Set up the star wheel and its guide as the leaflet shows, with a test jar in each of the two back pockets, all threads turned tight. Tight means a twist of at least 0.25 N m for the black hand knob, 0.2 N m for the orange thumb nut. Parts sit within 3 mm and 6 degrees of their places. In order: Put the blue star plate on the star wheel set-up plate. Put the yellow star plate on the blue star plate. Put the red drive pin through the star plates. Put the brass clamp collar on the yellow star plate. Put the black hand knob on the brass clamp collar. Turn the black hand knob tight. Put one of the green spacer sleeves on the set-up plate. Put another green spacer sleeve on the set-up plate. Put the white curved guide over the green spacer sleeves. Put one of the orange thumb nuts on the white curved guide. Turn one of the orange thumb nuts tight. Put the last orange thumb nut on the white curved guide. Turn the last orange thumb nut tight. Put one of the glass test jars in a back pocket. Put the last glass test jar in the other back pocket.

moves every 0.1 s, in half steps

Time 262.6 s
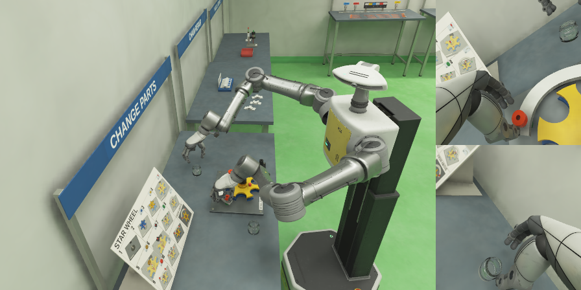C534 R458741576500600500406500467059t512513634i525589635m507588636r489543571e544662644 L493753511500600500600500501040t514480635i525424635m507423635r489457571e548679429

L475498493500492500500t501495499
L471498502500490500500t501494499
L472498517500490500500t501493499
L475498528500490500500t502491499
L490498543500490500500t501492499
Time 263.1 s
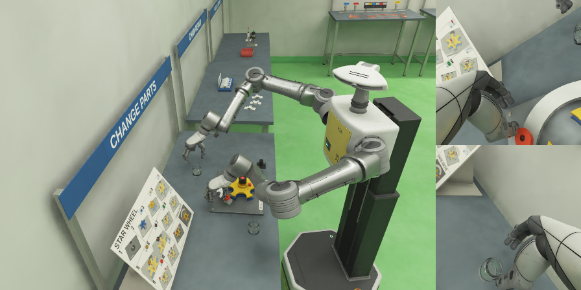C534 R458741576500600500406500467059t512513634i525589635m507588636r489543571e544662644 L486753513501600500600499509033t515472633i525424635m507423635r489457571e545680433

L505498544499490502500e480504546
L524496532499490502500
L536498514501492502500t499503500
L538500495500492500500t499504501
L535500483500490500500
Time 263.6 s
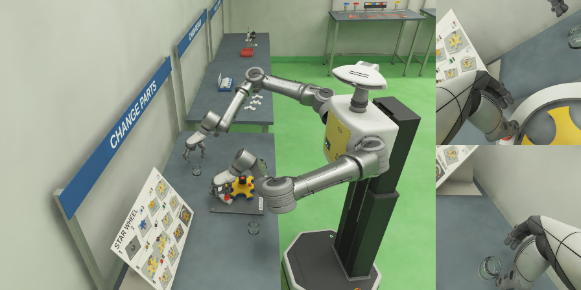C534 R458741577500600500406500467059t512513634i525589635m507588636r489543571e544662644 L492753518500600500599500517032t515471633i525424635m507423635r489457571e543681439

L527500477500490500500
L519500467499490498500t499505501
L509500462499492498500
L501500462500492500500e507496483
L490500467500492500500
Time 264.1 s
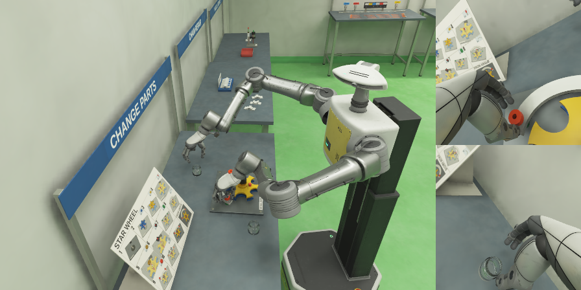C534 R458741576500600500406500467059t512513634i525589635m507588636r489543571e544662644 L495753511500600500597500525040t514479635i525424635m507423635r489457571e545681434

L482498474500492500500t501496499
L472496477500490500500t501495499
L466492477498490501500t501494499
L474492485t501492499
Lt501497499
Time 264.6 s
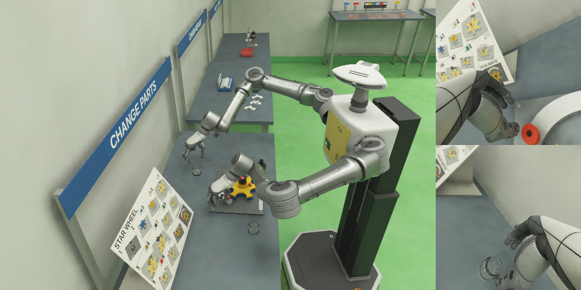C534 R458741576500600500406500467059t512513634i525589635m507588636r489543571e544662644 L488753506500600500595500532034t515474634i525424635m507423635r489457571e546680433

Lt500500501
Lt500502500
L498498501
L475496508500496500500t500501500
L454494520500492500500e483500541
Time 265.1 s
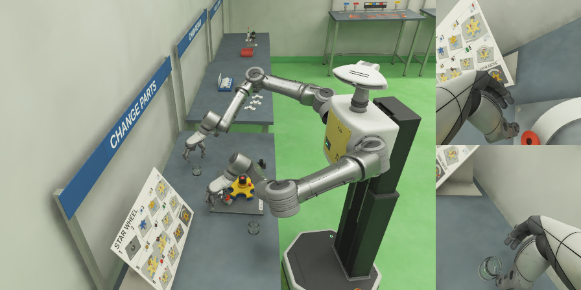C534 R458741576500600500406500467059t512513634i525589635m507588636r489543571e544662644 L485752507500600500594500533036t514475634i525424635m507423635r489457571e545681435

L465494544500492500500e476500559
L494496562501492502500e476508566
L528498558501490502500e485510546
L553498538501490502500e492510528
L560504505500492500500e501512502
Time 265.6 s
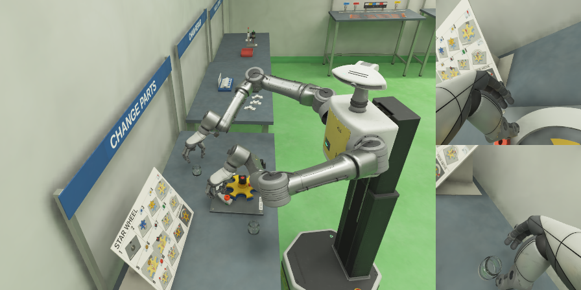C534 R458741577500600500406500467059t512513634i525589635m507588636r489543571e544662644 L488752520500600500591500541036t514476634i525424635m507423635r489457571e540681447

L554508477500492500500e507510481
L539510465500492500500
L526504469499490498500
L515500468499490498500t500499500
L508500466500492500500
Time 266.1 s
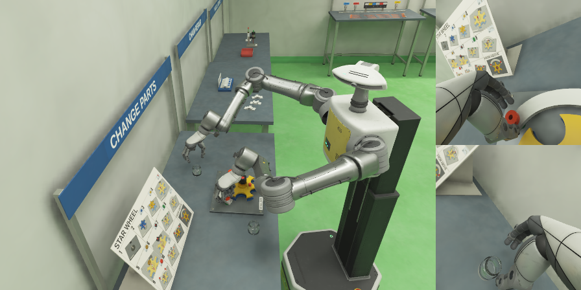C534 R458741577500600500406500467059t512513634i525589635m507588636r489543571e544662644 L496753513500600500588500548039t514478634i525424635m507423635r489457571e542683441

L500498465500492500500t501496499
L489498466499490498500t501495499
L477496465500490500500t501493499
L465492467500490500500
L448490480500492500500t501492499e495488510
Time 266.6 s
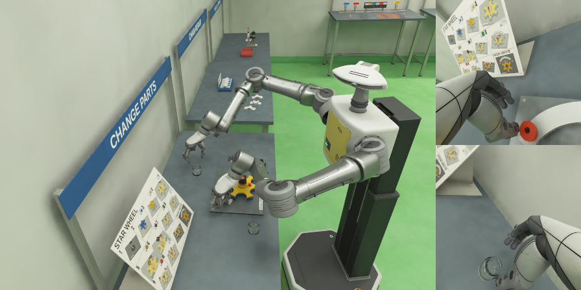C534 R458741576500600500406500467059t512513634i525589635m507588636r489543571e544662644 L490753504500600500583499555034t515474634i525424635m507423635r489457571e544683437

L442490501500492500500t500499500
L453492531499490502500t500502500
L478496557501490502500
L511498564501492502500
L540498550500492500500e489508541
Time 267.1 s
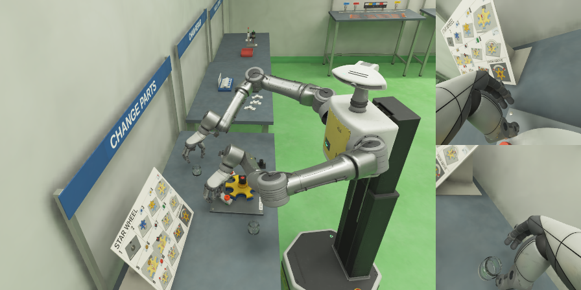C534 R458742577500600500406500467059t512513634i525589635m507588636r489543571e544662644 L484752515500600500579500562035t514475634i525424635m507423635r489457571e540683449

L556504520500490500500e498508513
L558508491500490500500e505510488
L547508477500492500500
L535502477500492500500
L528500487
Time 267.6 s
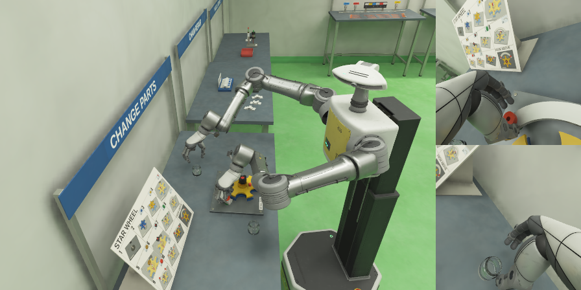C534 R458741577500600500406500467059t512513634i525589635m507588636r489543571e544662644 L496753514500600500574500568037t514477634i525424635m507423635r489457571e541685447

L525498499t500500501i500501500m500501500
L516498504t500501500i500504500m500504500
hold
Li500504500m500504500
Li500504500m500504500
